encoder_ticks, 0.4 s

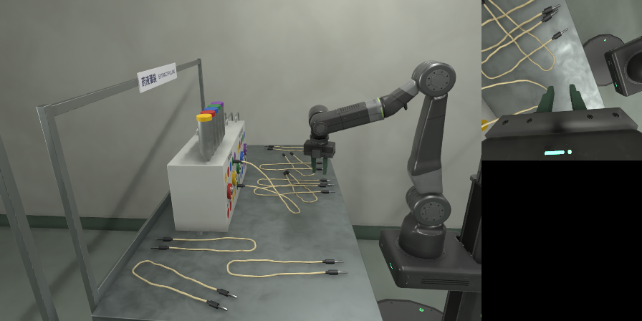R joints 5 13 94 -9 76 107, 420 -129 171, -6 -15 -99, -94 33 0, 30. Torso joints 341. Base. Camera 547 1106 686, 14 -92 -36, -99 -13 -5
2103,2191,3116,1946,2916,3265,30,341,0,0,2048

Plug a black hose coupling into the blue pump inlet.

2209,2235,3107,1947,2916,3476,30,341,0,0,2048
